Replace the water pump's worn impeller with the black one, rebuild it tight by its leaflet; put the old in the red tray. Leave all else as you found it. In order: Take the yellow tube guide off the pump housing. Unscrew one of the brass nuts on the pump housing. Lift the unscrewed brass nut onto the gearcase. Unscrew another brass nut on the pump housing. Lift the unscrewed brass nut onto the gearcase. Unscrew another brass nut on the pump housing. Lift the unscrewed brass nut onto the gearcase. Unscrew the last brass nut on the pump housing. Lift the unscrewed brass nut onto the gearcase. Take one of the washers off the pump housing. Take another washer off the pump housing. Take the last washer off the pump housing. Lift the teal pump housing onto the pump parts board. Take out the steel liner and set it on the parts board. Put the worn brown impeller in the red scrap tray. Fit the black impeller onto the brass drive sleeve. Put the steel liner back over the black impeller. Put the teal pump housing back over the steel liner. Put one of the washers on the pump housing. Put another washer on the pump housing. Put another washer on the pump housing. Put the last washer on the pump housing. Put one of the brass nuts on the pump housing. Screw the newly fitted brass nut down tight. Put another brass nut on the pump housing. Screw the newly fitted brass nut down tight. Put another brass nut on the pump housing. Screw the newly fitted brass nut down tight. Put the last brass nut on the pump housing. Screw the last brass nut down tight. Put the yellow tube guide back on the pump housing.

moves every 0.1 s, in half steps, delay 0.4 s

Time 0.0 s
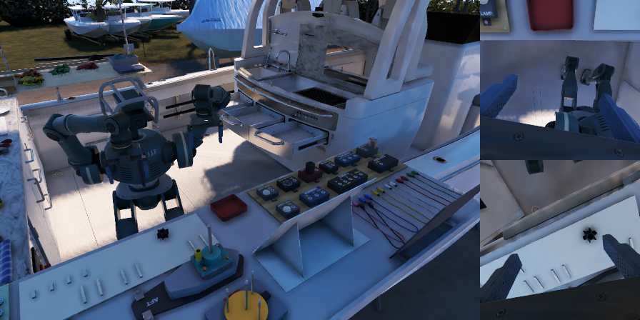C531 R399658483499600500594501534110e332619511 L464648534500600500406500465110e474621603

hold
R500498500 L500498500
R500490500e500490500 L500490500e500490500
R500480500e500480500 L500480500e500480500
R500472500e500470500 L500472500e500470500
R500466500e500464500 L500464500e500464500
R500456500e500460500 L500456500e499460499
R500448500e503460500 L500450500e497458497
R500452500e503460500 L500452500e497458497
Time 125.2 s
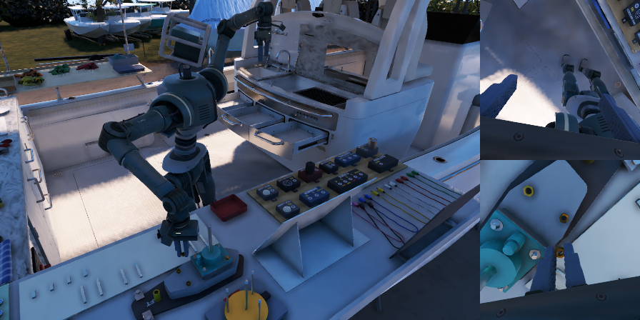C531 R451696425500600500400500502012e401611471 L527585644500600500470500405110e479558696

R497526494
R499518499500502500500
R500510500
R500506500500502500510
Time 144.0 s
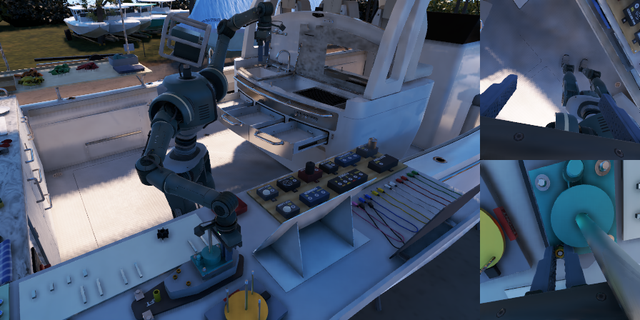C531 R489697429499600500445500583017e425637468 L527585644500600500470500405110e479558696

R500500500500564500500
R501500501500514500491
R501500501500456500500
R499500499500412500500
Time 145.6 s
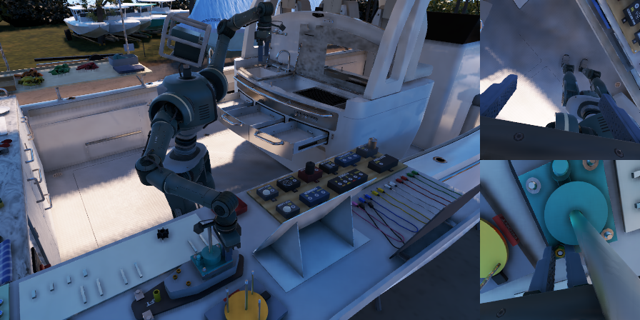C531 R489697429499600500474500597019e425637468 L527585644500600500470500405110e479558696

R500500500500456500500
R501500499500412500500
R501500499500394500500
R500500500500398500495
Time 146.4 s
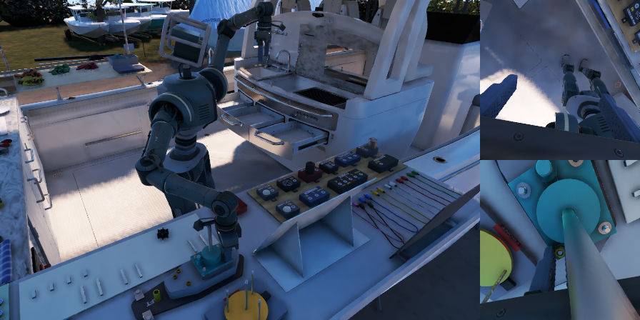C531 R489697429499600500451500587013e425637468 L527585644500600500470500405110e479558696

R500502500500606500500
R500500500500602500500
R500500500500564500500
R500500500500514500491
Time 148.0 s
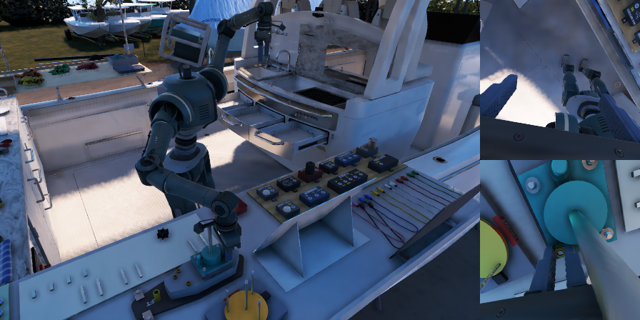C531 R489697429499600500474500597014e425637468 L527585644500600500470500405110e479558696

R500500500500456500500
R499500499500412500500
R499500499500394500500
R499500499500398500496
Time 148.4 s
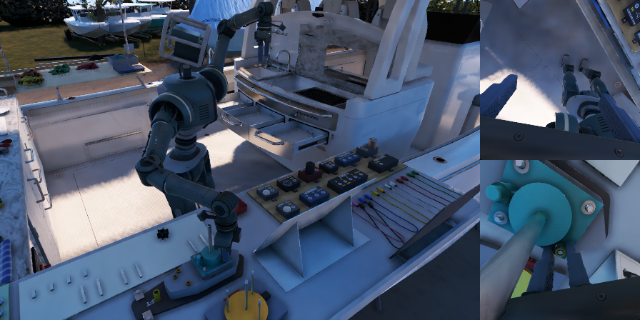C531 R489697429499600500520500598013e425638468 L527585644500600500470500405110e479558696

R500500500500438500500
R500500500500486500510
R500500500500542500506
R500500500500588500500
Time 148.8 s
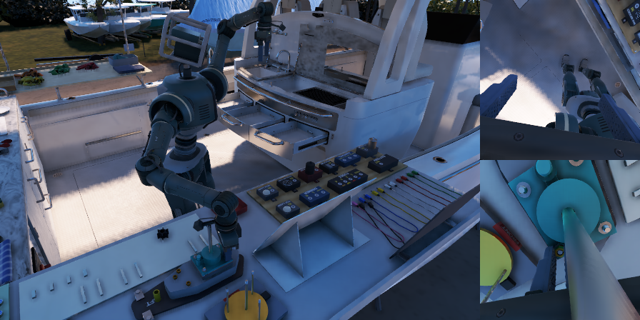C531 R489697429499600500451500587012e425637468 L527585644500600500470500405110e479558696

R500500500500606500500
R500500500500602500500
R500500500500564500500
R500500500500514500491
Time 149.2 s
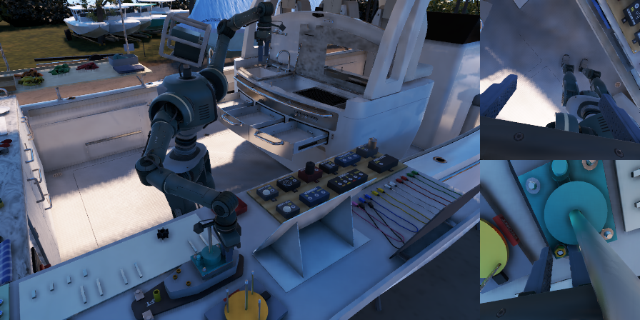C531 R489697429499600500474500597018e425637468 L527585644500600500470500405110e479558696

R500500500500456500500
R500500497500412500500
R500500497500394500500
R501502499500398500495
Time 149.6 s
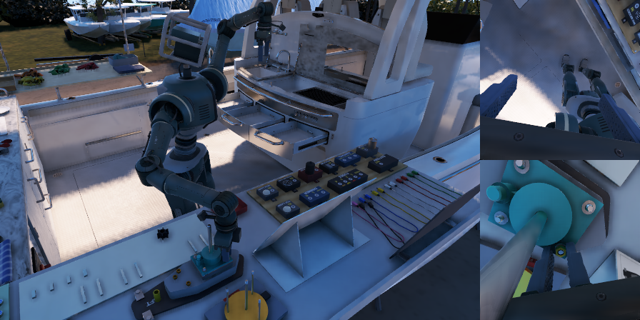C531 R489697429499600500521500598014e425638468 L527585644500600500470500405110e479558696

R501502499500436500500
R500502500500486500510
R500502500499542499506
R500500500499588499500e500496497
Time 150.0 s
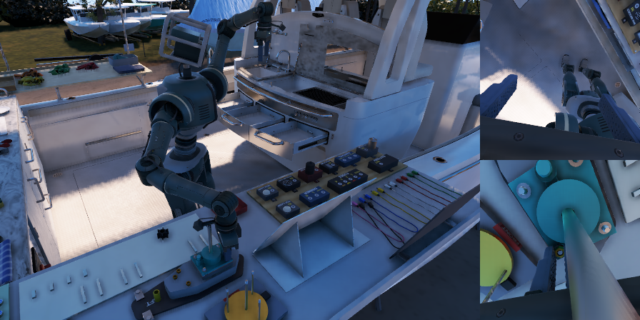C531 R489697429499600500451499587012e426637468 L527585644500600500470500405110e479558696

R500498500500606500500
R500498500500602500500
R500500500500564500500
R500500500500514500491
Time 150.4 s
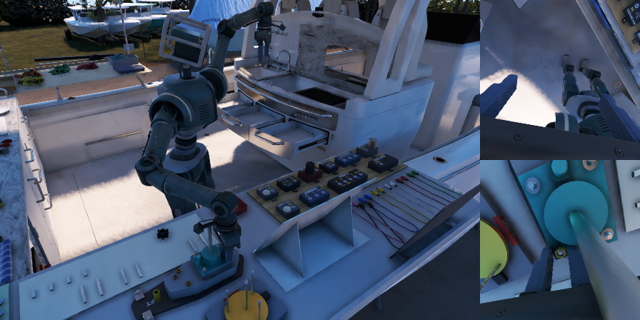C531 R489697429499600500474500597018e425637468 L527585644500600500470500405110e479558696

R500500500500456500500
R499500499500412500500
R500500500500394500500
R500500500500398500495
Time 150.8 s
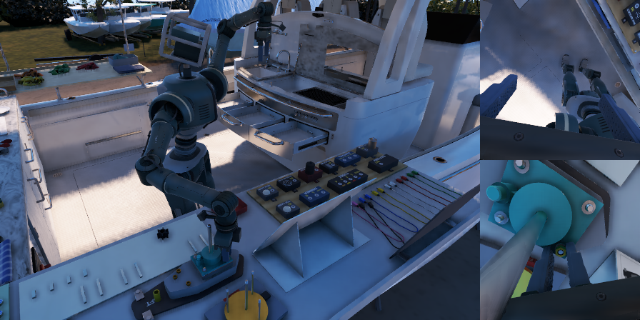C531 R489697429499600500521500598014e425637468 L527585644500600500470500405110e479558696

R500500500500436500500
R500500500500486500510
R500500500500544500506
R500500500500588500500
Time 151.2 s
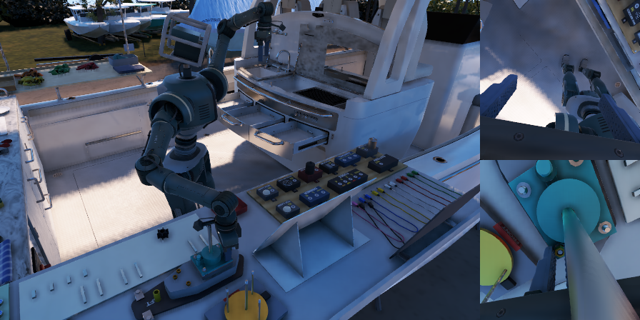C531 R489697429500600500451500587013e425637468 L527585644500600500470500405110e479558696

R500502500500606500500
R500500500500602500500
R500500500500564500500
R500500500500514500491
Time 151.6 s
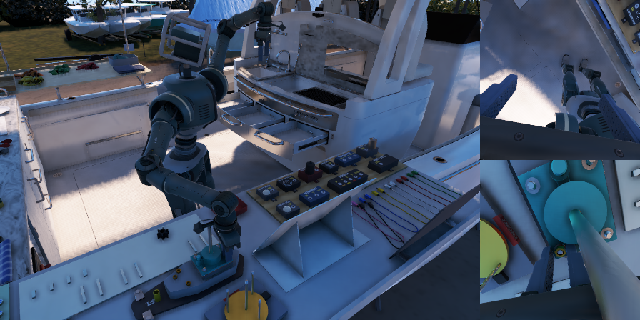C531 R489697429500600500474500597018e425637468 L527585644500600500470500405110e479558696

R500500500500456500500
R500500497500412500500
R501500499500394500500
R501500499500398500495
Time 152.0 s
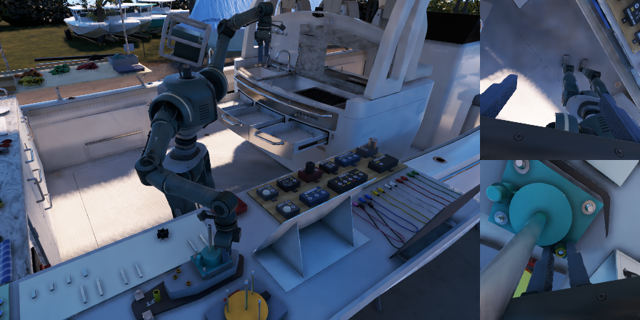C531 R489697429499600500521500598014e425637468 L527585644500600500470500405110e479558696

R500500500500436500500
hold
hold
hold
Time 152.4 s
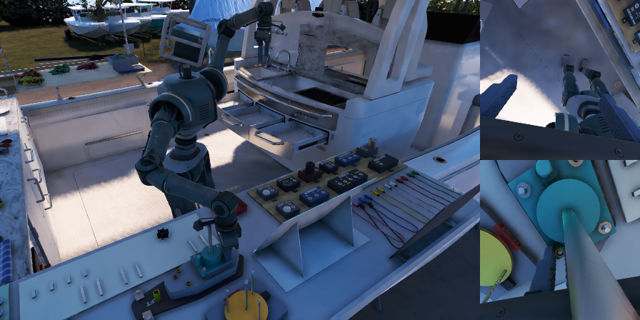C531 R489697429499600500451499587012e425637468 L527585644500600500470500405110e479558696

R500500500500546500510
R500500500500592500506
R500500500500608500500
R500500500500602500500
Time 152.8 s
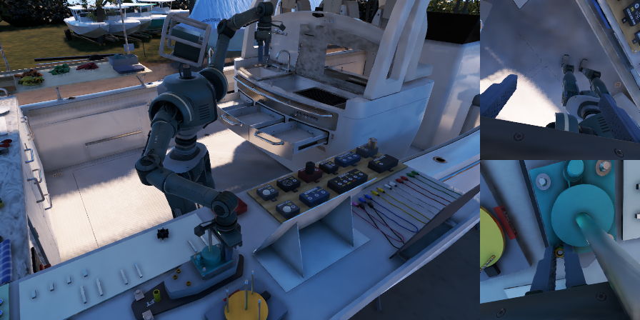C531 R489697429499600500443500582012e425637468 L527585644500600500470500405110e479558696

R500500500500562500500
R500500500500514500491
R500500500500458500500
R500500497500412500500
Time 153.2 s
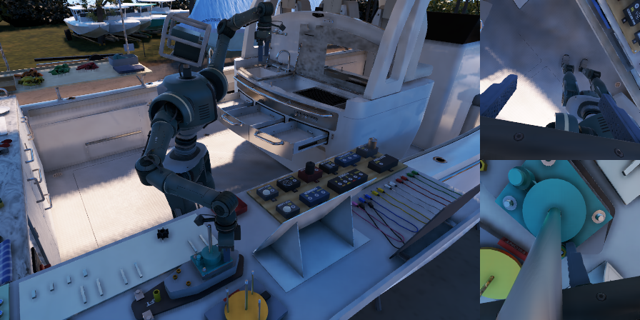C531 R489697429500600500513500599018e425637468 L527585644500600500470500405110e479558696

R501500499500392500500
R501500499500398500495
R500500500500438500500
R500500500500486500510
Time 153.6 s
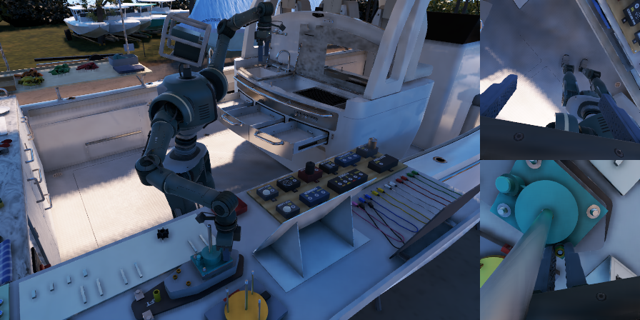C531 R489697429499600500489500599013e425637468 L527585644500600500470500405110e479558696

R500500500500542500505
R500500500500588500500
R500500500499606501500
R500500500500602500500
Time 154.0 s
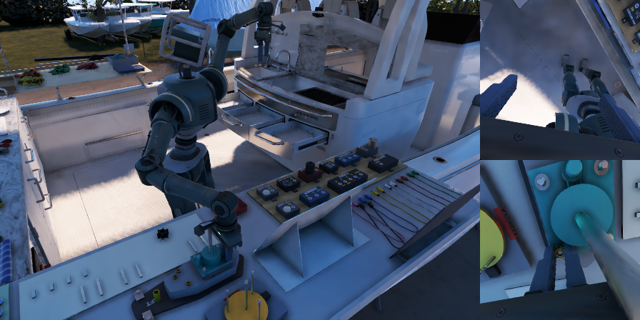C531 R489697429499600500445499583018e425637468 L527585644500600500470500405110e479558696

R500500500500564500500
R500500500500514500491
R500500500500456500500
R499500499500412500500
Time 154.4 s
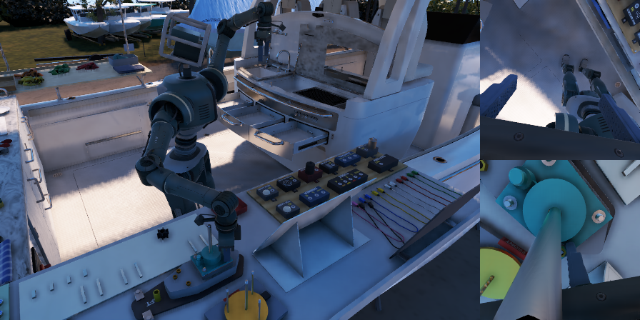C531 R489697429499600500513500599018e425637468 L527585644500600500470500405110e479558696

R500500500500394500500
R500500500500398500494
R500500500500436500500
R500500500500486500510
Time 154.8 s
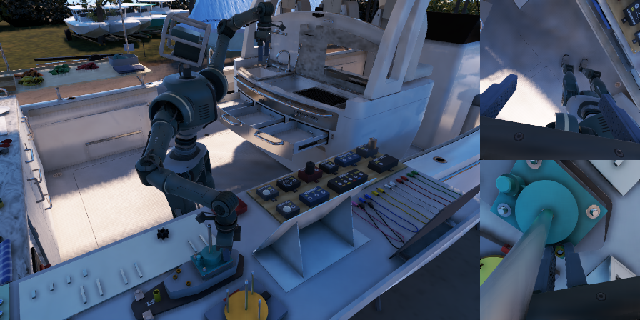C531 R489697429499600500488500599014e425637468 L527585644500600500470500405110e479558696

R500500500500544500504
R500500500500588500500
R500502500500606500500
R500500500500602500500
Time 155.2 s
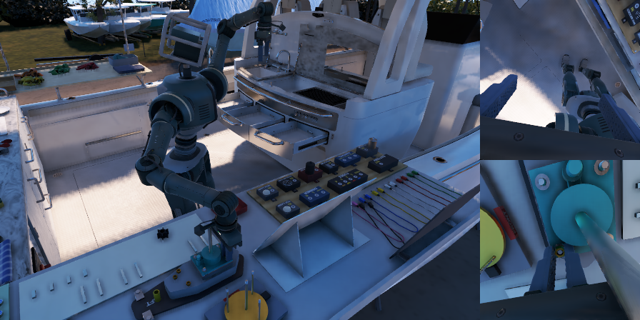C531 R489697429499600500445500583019e425637468 L527585644500600500470500405110e479558696

R500500500500562500500
R500500500500514500491
R500500500500456500500
R499500499500412500500
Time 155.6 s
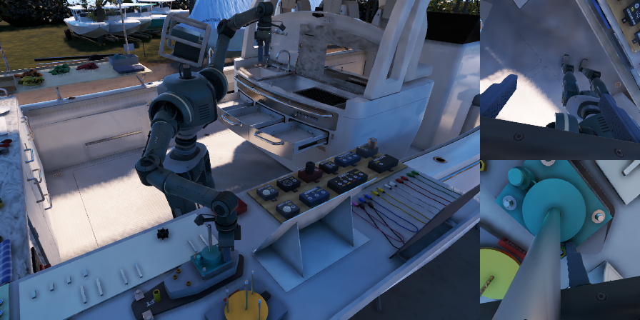C531 R489697429499600500513500599018e425637468 L527585644500600500470500405110e479558696

R500500500500394500500
R500500500500398500495
R500500500500436500500
R500500500500486500510
